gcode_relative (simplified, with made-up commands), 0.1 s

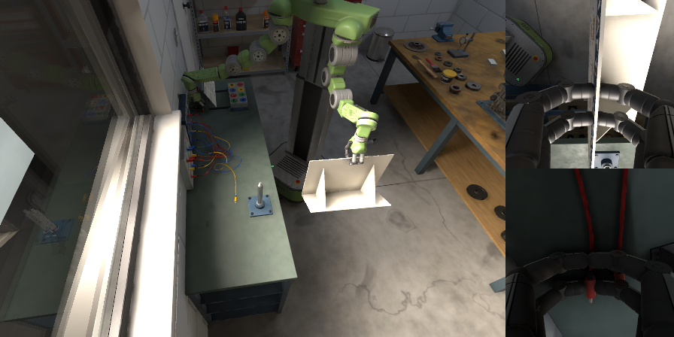R 431 -601 0, -6 8 -100, -57 82 10, 0, tips 18 -8 126, 18 5 125, -18 12 127, -18 -12 128. L 365 492 212, 0 1 -100, 70 72 1, 0, tips 18 13 129, 18 -2 128, -18 -2 129, -18 13 129. Base. Camera 1354 697 1250, -48 -41 -78, -65 76 -1

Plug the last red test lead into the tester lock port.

T1 G91 G1 X0.0 Y0.0 Z0.0 A0.0 B0.0 C0.0 S16.2
T1 M100 (middle) 0.0 1.2 0.7
T1 M100 (ring) 0.0 -1.7 1.4
